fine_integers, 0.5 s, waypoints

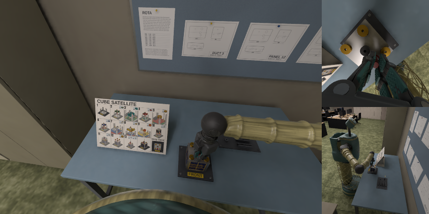R 478 -60 147, 0 1 -100, -78 -63 0, 11. Base. Camera 130 24 749, 70 22 -68, 30 -95 0
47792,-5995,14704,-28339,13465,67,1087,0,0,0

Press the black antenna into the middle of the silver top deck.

47818,-6078,15529,-28284,13438,-23,2104,2,1,0
